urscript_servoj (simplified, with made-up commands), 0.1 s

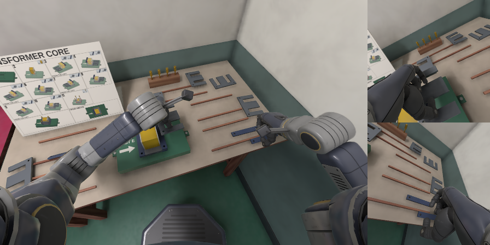R joints 91 54 -87 132 43 -83 31, 383 -272 113, 0 0 -100, 100 0 0, 16, tips 17 25 107, 17 69 108, 6 43 74, -10 40 66, -22 39 59. L joints 25 45 -69 117 13 -107 79, 452 61 122, 8 -22 -97, -94 -35 0, 24, tips 17 -20 107, 17 -72 108, 7 -45 62, -10 -43 56, -22 -42 51. Torso joints 522. Base. Head 0 55. Camera 105 -1 592, 57 0 -82, 0 -100 0
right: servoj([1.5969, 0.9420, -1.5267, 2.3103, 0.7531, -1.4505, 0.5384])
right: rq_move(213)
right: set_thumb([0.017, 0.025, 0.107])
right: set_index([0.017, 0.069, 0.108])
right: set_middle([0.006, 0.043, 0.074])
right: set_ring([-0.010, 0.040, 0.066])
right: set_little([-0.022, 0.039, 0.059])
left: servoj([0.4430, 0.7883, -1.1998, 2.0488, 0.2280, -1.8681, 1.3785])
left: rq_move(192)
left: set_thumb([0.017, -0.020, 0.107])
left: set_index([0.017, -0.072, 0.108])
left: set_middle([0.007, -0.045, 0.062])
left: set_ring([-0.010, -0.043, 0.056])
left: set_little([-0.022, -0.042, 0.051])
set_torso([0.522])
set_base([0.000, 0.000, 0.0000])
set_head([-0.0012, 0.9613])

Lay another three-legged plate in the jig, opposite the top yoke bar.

right: servoj([1.5989, 0.9402, -1.5315, 2.3102, 0.7488, -1.4482, 0.5377])
right: rq_move(212)
left: servoj([0.6879, 0.7147, -1.2526, 2.1919, 0.2616, -1.8556, 1.2426])
left: rq_move(232)
left: set_thumb([0.018, -0.036, 0.102])
left: set_index([0.019, -0.057, 0.103])
set_torso([0.523])
set_base([0.000, 0.000, 0.0001])
